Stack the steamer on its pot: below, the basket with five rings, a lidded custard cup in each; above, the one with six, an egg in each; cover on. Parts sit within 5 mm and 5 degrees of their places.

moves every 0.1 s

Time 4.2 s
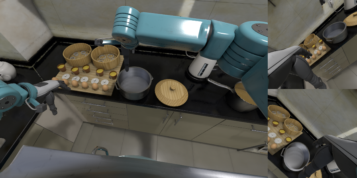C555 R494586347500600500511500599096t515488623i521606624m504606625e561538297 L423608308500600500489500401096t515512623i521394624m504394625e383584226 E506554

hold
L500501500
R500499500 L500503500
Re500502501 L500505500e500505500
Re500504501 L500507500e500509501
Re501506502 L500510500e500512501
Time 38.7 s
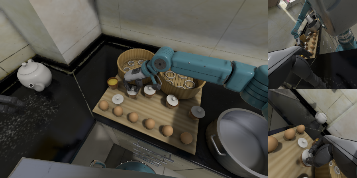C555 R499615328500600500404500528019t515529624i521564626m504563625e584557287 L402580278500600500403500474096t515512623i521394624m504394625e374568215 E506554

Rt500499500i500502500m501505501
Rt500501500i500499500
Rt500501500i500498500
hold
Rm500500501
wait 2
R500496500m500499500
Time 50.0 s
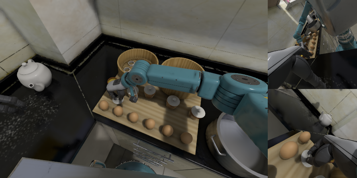C555 R479624321500600501404500528009t515531624i521555626m504555626e568565288 L402580278500600500403500474096t515512623i521394624m504394625e374568215 E506554

Rt501516496i499495497m501499499
R501500500t501514496i499493497
R501497500t501512496m500497498
R500490500m500496498
R500480500t501508498i500495498m500497499
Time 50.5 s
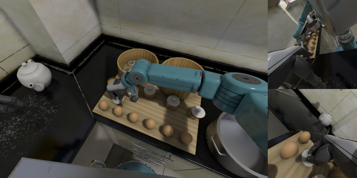C555 R480623321500600500404500528007t515534624i521556626m504557625e569564288 L402580278500600500403500474096t515512623i521394624m504394625e374567215 E506554

R499473503
R498470509
R494472517500504500500e492482507
R491480526500510500500e485484507
R488488532500513500500
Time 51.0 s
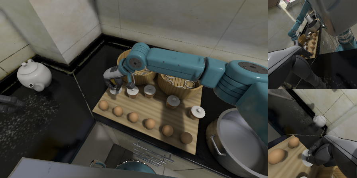C555 R477609327500600500406500534007t516534625i522556626m504557626e566556291 L402580278500600500403500474096t515512623i521394624m504394625e374567215 E506554

R488495535500514500500
R489499532500512500500
R492503526500510500500t501509497i499494498m500496498
R494505517501506500500t501511497i499493498
R497507509t501509497i499494498
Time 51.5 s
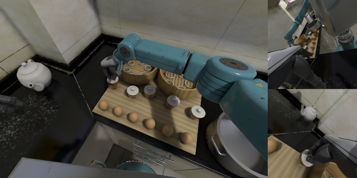C555 R473608341500600499414501551007t516534624i521556626m504557625e554555291 L402580278500600500403500474096t515512623i521394624m504394625e374567215 E506554

R499506503t500508498
R500503501i500495498
Rm501497499
hold
hold
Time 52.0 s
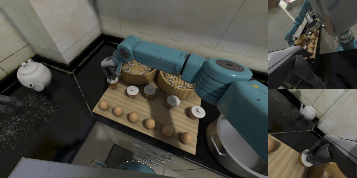C555 R472610343500600500414500552007t516534625i522556626m504557626e553555291 L402580278500600500403500474096t515512623i521394624m504394625e374567215 E506554

R499504499
R498508499
R498510499
R499510500t500506499i499496499m500497499
R500507500t500502500i500499500m500499500
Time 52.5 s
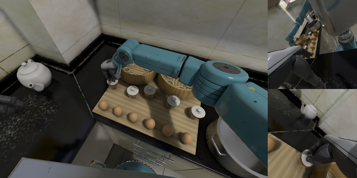C555 R472614342500600500414500552008t516534625i522556626m504557626e551557290 L402580278500600500403500474096t515512623i521394624m504394625e374567215 E506554

Rt500499500i500501500m500501500
Ri500502500m500502500
Rt500498500i500502500m500503500
Rt500498500i500503500m500503500
Rt500495500i500508500m500507500
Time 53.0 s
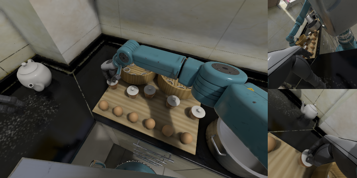C555 R471614342500600501414500552012t515532625i522557626m504559625e551557290 L402580278500600500403500474096t515512623i521394624m504394625e374567215 E506554

Rt500497499i500509499m500507500
Ri499508499m500507500
Ri499503500
Ri500499501
hold
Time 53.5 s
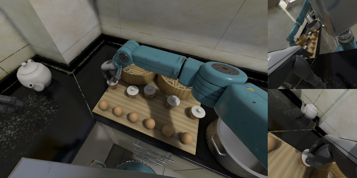C555 R472615342500600500414500552023t515529624i521566625m504567625e551558290 L402580278500600500403500474096t515512623i521394624m504394625e374567215 E506554

Ri500498500m500500501
Rm500498501
Rm500497500
Rt500501500
Rm500498499
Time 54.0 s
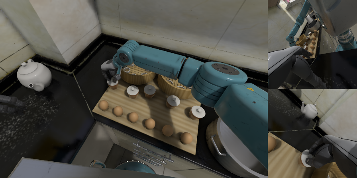C555 R472614342500600500414500552021t515529624i521564625m504565625e551558290 L402580278500600500403500474096t515512623i521394624m504394625e374567215 E506554

hold
R500498500m500499500
R500494500
R500491500500503501500t500493500i500507500m500507500
R500492500500508501500t500488500i500512500m500513500
R501494500500511500500t500483500i500516500m500517500
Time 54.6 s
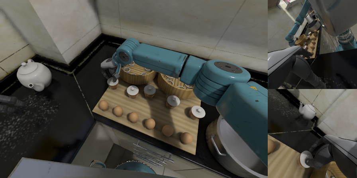C555 R471612342500600500416500554026t515526624i521568625m504567625e553556291 L402580278500600500403500474096t515512623i521394624m504394625e374567215 E506554

R501496500500512500500t500483500i500516500m500516500
R500497501500510500500e500494501
hold
R500499500
hold
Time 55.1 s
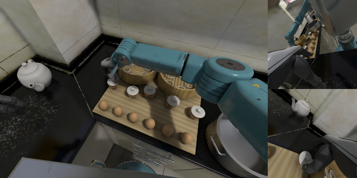C555 R472611343500600500425500566064t515507624i521586625m504586625e553555291 L402580278500600500403500474096t515512623i521394624m504394625e374568215 E506554

hold
hold
hold
R500506500
R500512500
R500518499
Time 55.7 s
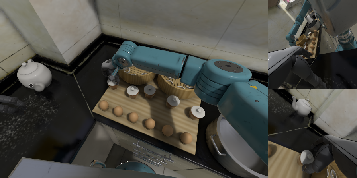C555 R472614342500600500425500566064t515507624i521586625m504586625e553556291 L402580278500600500403500474096t515512623i521394624m504394625e374568215 E506554

R500520500t500503500i500498500m500498500
R501519500t500506500i500497500m500499500
R501515500t500502500i500498500m500498500
R500508500
R500503500
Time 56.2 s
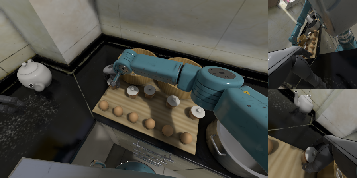C555 R472621342500600500425500566059t515510624i521584625m504584625e551560289 L402580278500600500403500474096t515512623i521394624m504394625e374568215 E506554

hold
Rt500503500i500497500m500498500
Rt500505500i500495500m500495500
Ri500495500
Rt500504500i500499500m500495500
Rt500502500i500499500m499500500
Rt500508500i500495500m500499500
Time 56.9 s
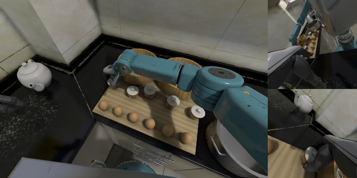C555 R472621342500600500425500566053t515513624i521581625m504580625e551560289 L402580278500600500403500474096t515512623i521394624m504394625e374568215 E506554

Rt500513499i500491499m500497499
Rt501515498i500490499m500495499
Rt501515498i500489499m500494499
hold
Ri499489499
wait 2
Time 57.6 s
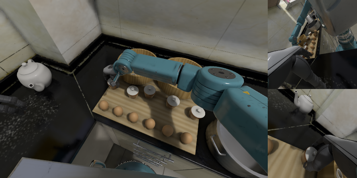C555 R472621342500600500425500566050t515515624i521579626m504579625e551560289 L402580278500600500403500474096t515512623i521394624m504394625e374568215 E506554

R500496500
R500490500
R500480500
R500472500
R502462500e507478508
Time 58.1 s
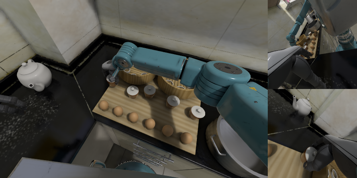C555 R472612342500600500425500566050t515515624i521579626m504579625e553557291 L402580278500600500403500474096t515512623i521394624m504394625e374567215 E506554

R506456501
R515460500500503500500
R526468500499506500500
R539479501499509500500
R549488502500511500500
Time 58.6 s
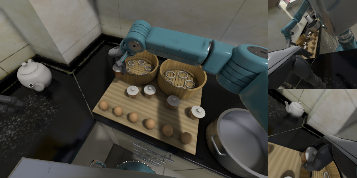C555 R485596343500600500432500573050t515515624i521579626m504579625e565548293 L402580278500600500403500474096t515512623i521394624m504394625e374567215 E506554

R554494501500512500500e547495494
R555496501500512500500e546495491
R556497501499512499500e544496488
R556497501499512499500e542497485
R556497501500512500500e540497483
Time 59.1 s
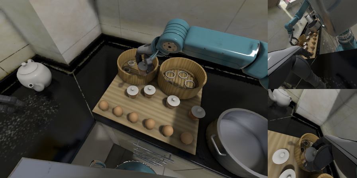C555 R514594343500600500449500586050t515515624i521579626m504579625e589546288 L402580278500600500403500474096t515512623i521394624m504394625e374568215 E506554

R556497501500512500500
R556498501499512500500
R556498501499512499500
R556499501500512499500
R556499501500512500500e530495476
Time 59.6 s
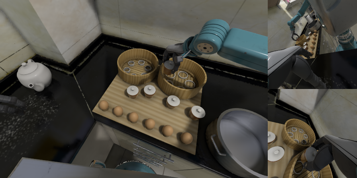C555 R543593344500600500469500595050t515515624i521579626m504579625e607545277 L402580278500600500403500474096t515512623i521394624m504394625e374567215 E506554

R556499501500512500500
R555499501500512500500
R552501501500512499500
R549503501500511499500
R539511501500509500500
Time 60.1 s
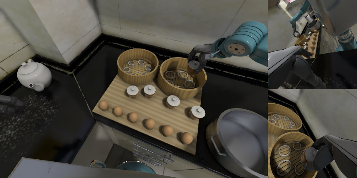C555 R570594344500600500489500599050t515515624i521579626m504579625e619544265 L402580278500600500403500474096t515512623i521394624m504394625e374567215 E506554

R528519500500506500500
R515526500
R507529500500502500500e500508498
R502531500
R500528500500500499500
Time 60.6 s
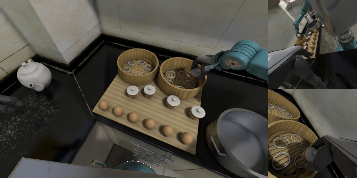C555 R576607345500600500494500600050t515515624i521579626m504579625e621549261 L402580278500600500403500474096t515512623i521394624m504394625e374567215 E506554

R499521500
R500513500
R500506500
hold
hold
hold
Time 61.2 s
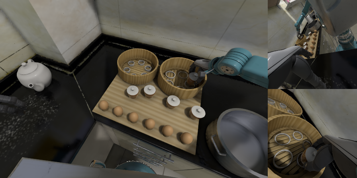C555 R576613345501600500494500600050t515515624i521579626m504579625e620552262 L402580278500600500403500474096t515512623i521394624m504394625e374567215 E506554

R499502499
R498506499
R498510499
R499511500
R500510500
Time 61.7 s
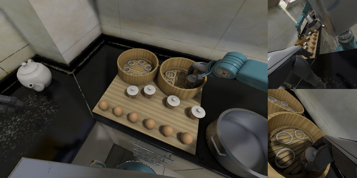C555 R576617344501600500494500600050t515515624i521579626m504579625e619553262 L402580278500600500403500474096t515512623i521394624m504394625e374567215 E506554

R501508500t500511499i500492499m501496500
R501505500t500504500i500497500m500499500
R500502500t500499500i500501500m500501500
Rt500499500i500502500
Rt500499500i500502500m500502500
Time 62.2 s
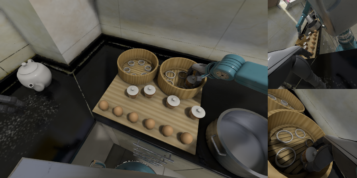C555 R576619344501600500494500600053t515513625i521581626m504580625e619554262 L402580278500600500403500474096t515512623i521394624m504394625e374567215 E506554

R500500500500500501500t500498500i500502500m500503500
Rt500495500i500504500m500505500
R500500500500500500500t500496500
Rm500502500
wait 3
R500494500
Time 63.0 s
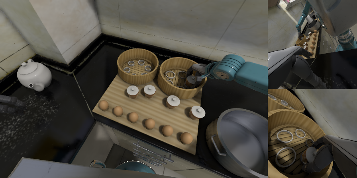C555 R576619344500600500494500600062t515508625i521585626m504585625e619554262 L402580278500600500403500474096t515512623i521394624m504394625e374567215 E506554

R500488500
R498478500
R494472498500499500500t500499500i500501500m500501500
R482473496500495500500e500487504
R469479494500489500500e496488509
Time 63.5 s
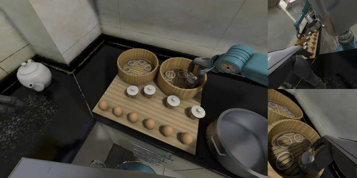C555 R572609343500600500491500600063t515508625i521586626m504586625e620550262 L402580278500600500403500474096t515512623i521394624m504394625e374567215 E506554

R458484492500485500500e492494512
R452488490499484500500e489497515
R448490489499483500500
R447492489500483500500
R447494489500483500500
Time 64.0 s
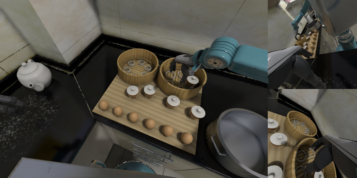C555 R548602338500600500463500593064t515508625i521586626m504586625e614548270 L402580278500600500403500474096t515512623i521394624m504394625e374567215 E506554

R448495489500483501500
R447497489500483501500
R447500489500483500500e474500521
R447502489500483500500e471500521
R448502490500483500500e469502519
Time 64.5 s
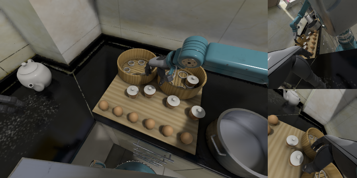C555 R520601333501600500437500577064t515508625i521586626m504586625e601549281 L402580278500600500403500474096t515512623i521394624m504394625e374567215 E506554

R450504489500483501500e468504517
R454506490500484501500
R464513493500488500500
R476519495500493500500
R488519497500497500500
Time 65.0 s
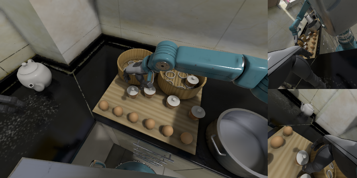C555 R500607328501600500420501560064t515508625i521586626m504586625e586553287 L402580278500600500403500474096t515512623i521394624m504394625e374567215 E506554

R496514499
R500508500
hold
hold
hold
